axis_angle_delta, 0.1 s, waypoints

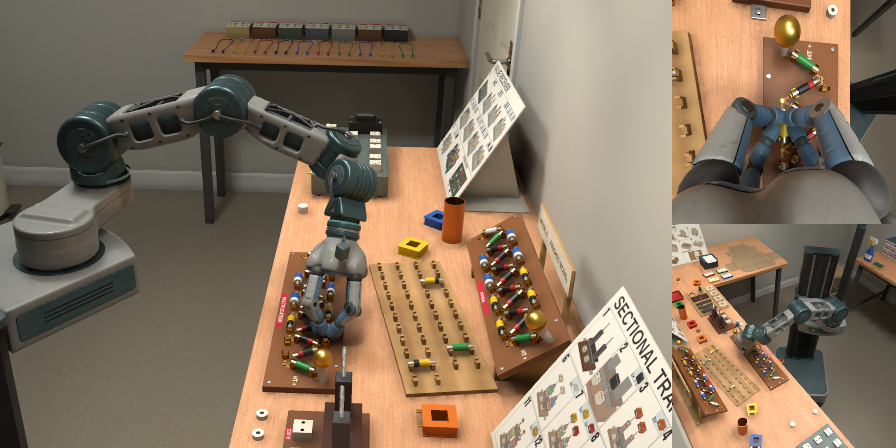R 287 -433 39, -48 -19 -86, 4 97 -24, 8, tips 0 -10 152, 8 0 151, 0 17 156, -18 0 156. Base. Camera -587 -1161 794, 70 57 -44, 64 -77 1

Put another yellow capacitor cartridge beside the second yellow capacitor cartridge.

position: 0.0 0.0 0.4; rotation: 0.33 0.76 -0.57 0.7; gripper: 0.0; thumb: 0.0 1.3 -0.8; index: -2.1 0.0 -1.6; middle: 0.0 -3.2 -2.2; ring: 3.2 0.0 -2.2
base: 0.0 0.0 0.0
